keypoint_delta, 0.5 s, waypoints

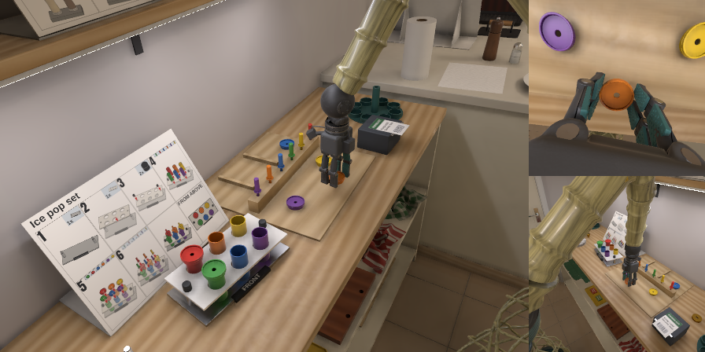R 148 685 956, -1 100 0, 66 0 76, 50. Base. Camera 1616, -5 58 82, 100 8 0

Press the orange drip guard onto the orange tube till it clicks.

R425415445508501508495501493 B500500500
